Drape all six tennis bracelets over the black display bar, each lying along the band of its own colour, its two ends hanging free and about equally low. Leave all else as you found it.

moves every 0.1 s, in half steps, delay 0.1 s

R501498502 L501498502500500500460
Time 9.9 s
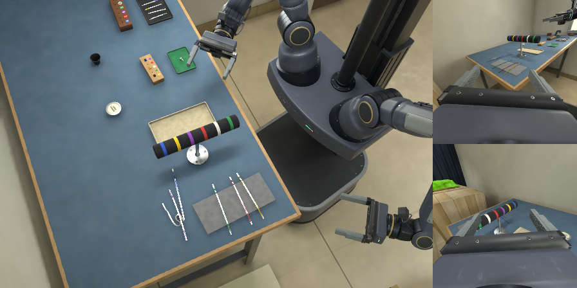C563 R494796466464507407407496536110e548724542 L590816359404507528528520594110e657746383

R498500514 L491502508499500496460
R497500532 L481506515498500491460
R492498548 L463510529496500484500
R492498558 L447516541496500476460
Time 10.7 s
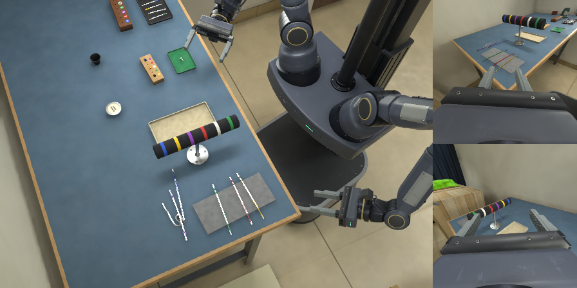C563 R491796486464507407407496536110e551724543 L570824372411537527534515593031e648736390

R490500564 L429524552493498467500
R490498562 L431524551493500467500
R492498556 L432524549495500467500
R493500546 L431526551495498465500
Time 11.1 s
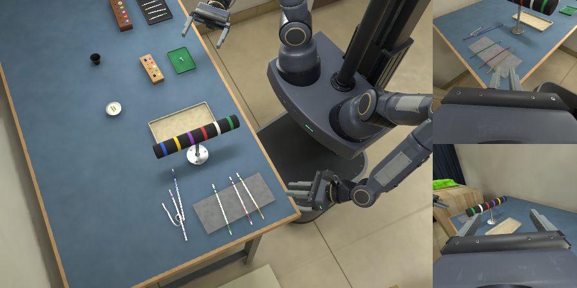C563 R489796500464507407407496535110e548725544 L554829384423559525537509592017e641733393

R496500528 L432526549495500467500
R501498513 L430524548494500469500
R501498502 L437524546496498470500
L437522546496498470500
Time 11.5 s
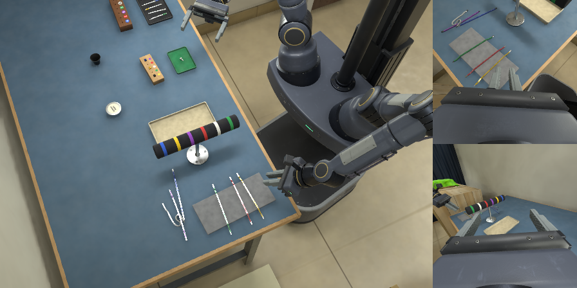C563 R488796503464507407407496535110e547725544 L539835394440577522538503592017e625732394

L447518539495498474500
L460512530495500482500
L479506517496500491500
L494502507499500496500
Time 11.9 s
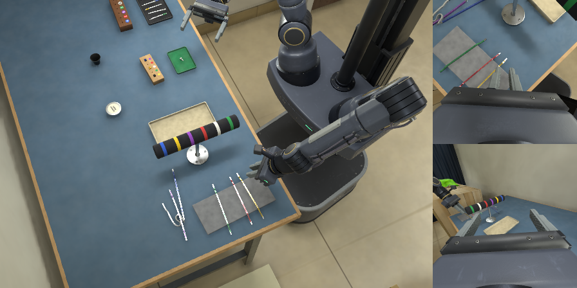C563 R488796504464507407407496535110e547725544 L529839400452585519538501592017e610731400

hold
L502498501
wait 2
L502498501
L504498501
hold
L502498501
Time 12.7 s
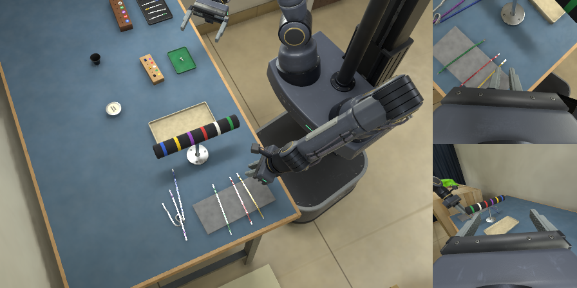C563 R488796504464507407407496535110e547725544 L529839401452586519538500592017e609731401

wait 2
L493510504
R504496501 L483524508
L472536511502498501500
R502498501 L467542513
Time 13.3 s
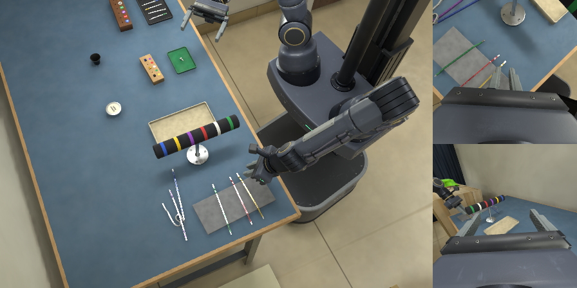C563 R488796504464507407407496535110e548725544 L526842402452586520538500592017e604734399

L469540512
L474534511
L486526506
L495520503
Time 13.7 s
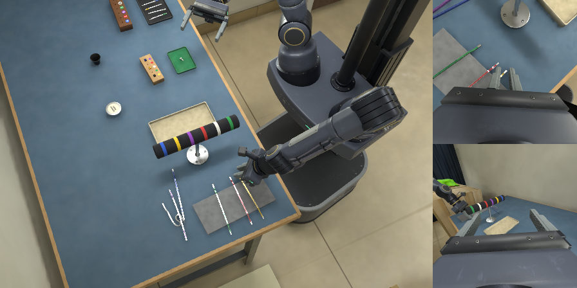C563 R488796504464507407407496535110e548725544 L520851404452586520538499593017e595739396

hold
L502502501
hold
hold
L502502501500500500489
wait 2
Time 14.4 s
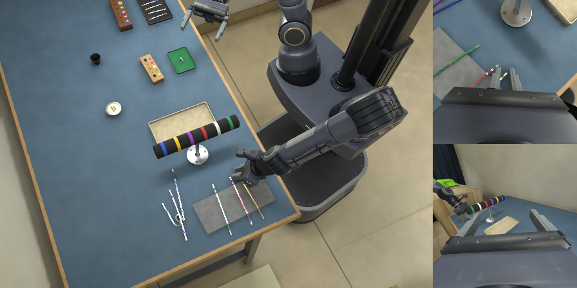C563 R488796504464507407407496535110e547725544 L519853405452585520538500593017e595740395

hold
hold
L503500505500500500497
L503500503
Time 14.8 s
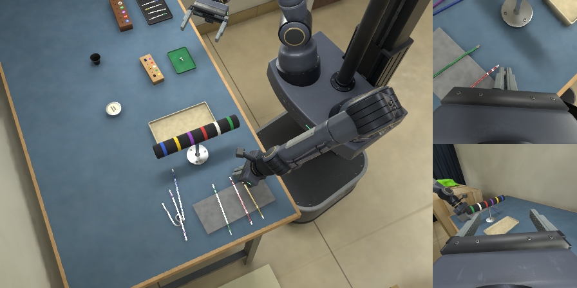C563 R488796504464507407407496535110e547725544 L519853404452585519537500593003e595740395

hold
L502490501500502500509
L502472499e514486510
L503448497494502500500e523470528
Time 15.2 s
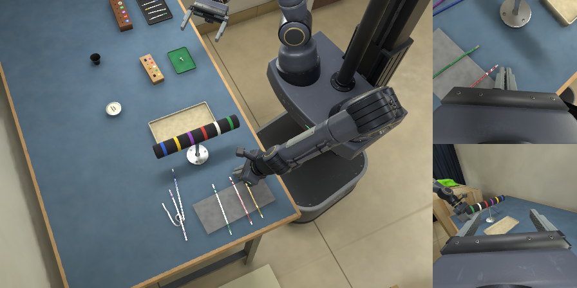C563 R488796504464507407407496535110e548725544 L519850405452585520538500592003e596739397

L506430493487506501500e530456546
L507418492483510501500e538454557
L507412492483510501500
L505410489481510501500
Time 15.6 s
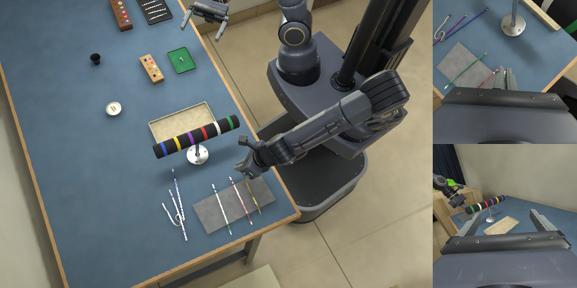C563 R488796504464507407407496535110e548725544 L520833403452587513544511589003e605729408

L503410484479512502500
L496412486479512502500
L486410492479512502500
L470418502477512502500
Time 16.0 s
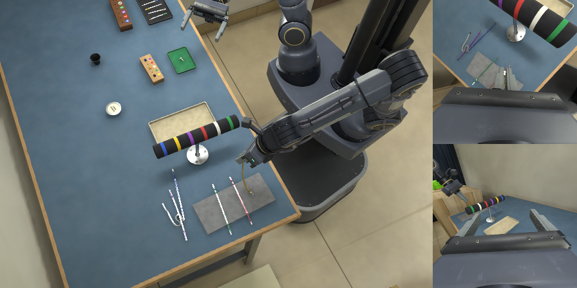C563 R488796504464507407407496535110e548725544 L519813400452587503551526582003e613724416

L453430511474514503500
L435444515474514503500
L423456509476512504500
L416468503480512503500
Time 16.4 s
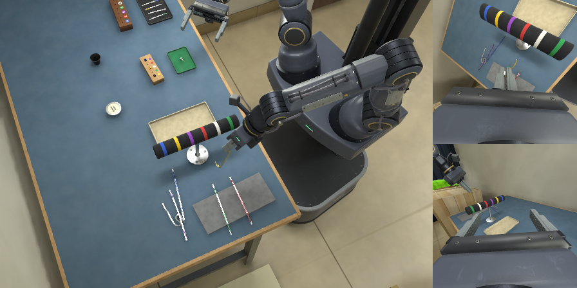C563 R488796504464507407407496535110e548725544 L505800402450586492559541570003e607724423

L412476502480512503500
L415480505480510503500
L421480515480510505500
L433482516482510503500
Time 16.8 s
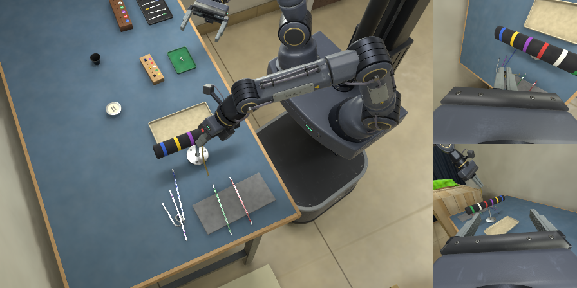C563 R488796504464507407407496536110e548725544 L486796404448584483564551558003e592729428

L449486512489508503500
L469490508493504502500
L487496502
L500498500
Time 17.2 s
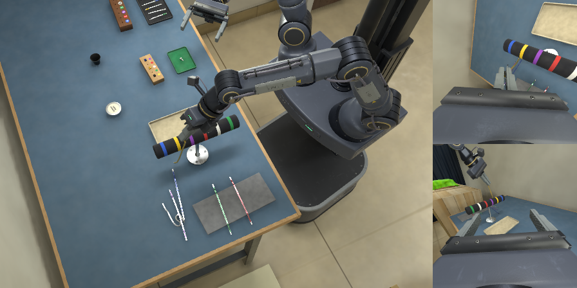C563 R488796504464507407407496535110e548725544 L478794406447582480565555552003e585732430

hold
hold
hold
hold
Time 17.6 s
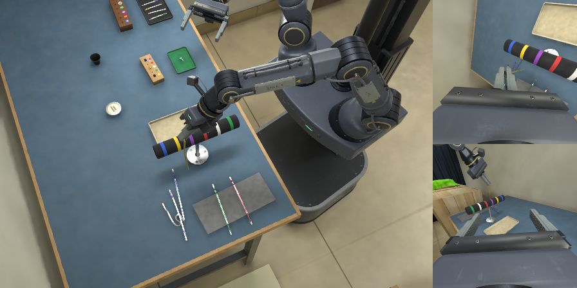C563 R488796504464507407407496535110e548725544 L478794406446582480565555552003e585732430

hold
hold
hold
hold
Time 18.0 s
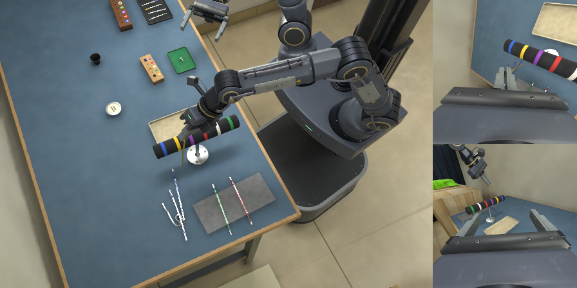C563 R488796504464507407407496535110e548725544 L478794406447582480565555552003e585732430

hold
hold
hold
hold
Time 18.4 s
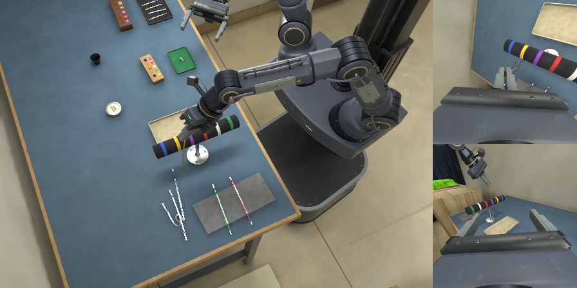C563 R488796504464507407407496535110e548725544 L478794406447582480565555552003e585732430

hold
hold
hold
hold
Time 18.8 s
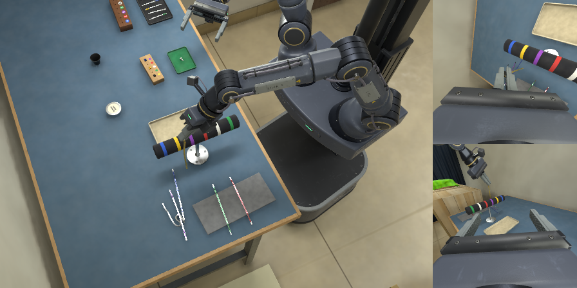C563 R488796504464507407407496535110e548725544 L478794406447582480565555552003e585732430

hold
hold
hold
hold
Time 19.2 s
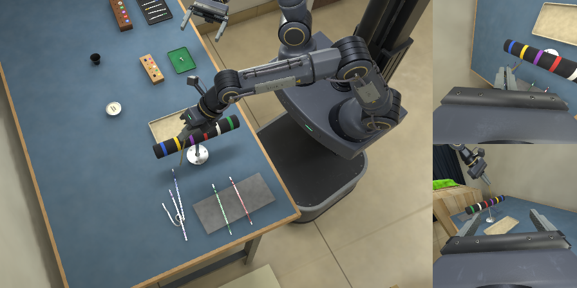C563 R488796504464507407407496535110e548725544 L478794406447582480565555552003e585732430

hold
hold
hold
hold
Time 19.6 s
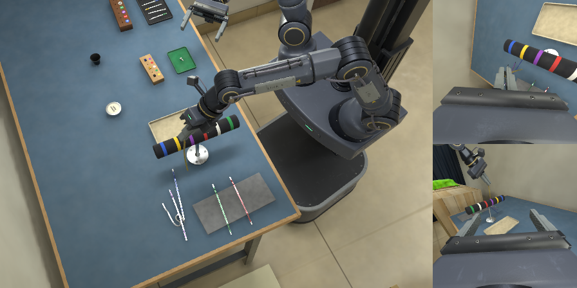C563 R488796504464507407407496535110e548725544 L478794406447582480565555552003e585732430

hold
hold
hold
hold
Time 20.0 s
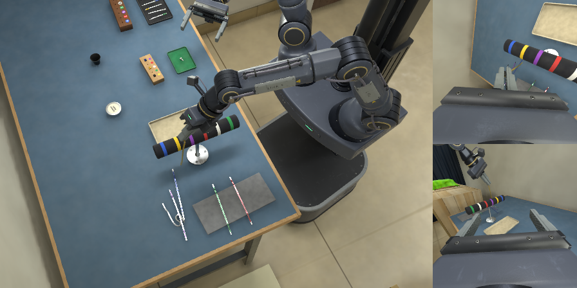C563 R488796504464507407407496535110e548725544 L478794406447582480565555552003e585732430

hold
hold
hold
hold
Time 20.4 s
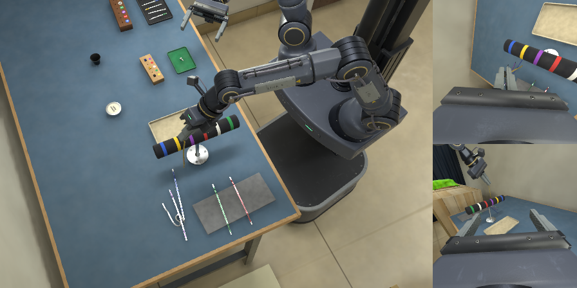C563 R488796504464507407407496535110e548725544 L478794406447582480565555552003e585732430

hold
hold
hold
hold
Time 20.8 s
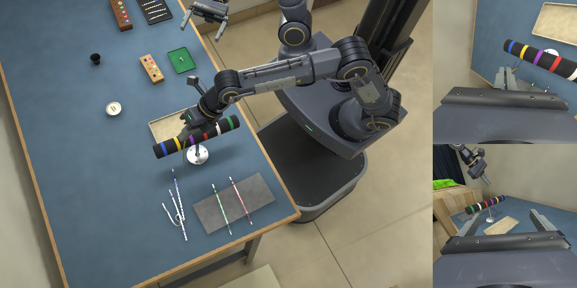C563 R488796504464507407407496535110e548725544 L478794406447582480565555552003e585732430

hold
hold
hold
hold
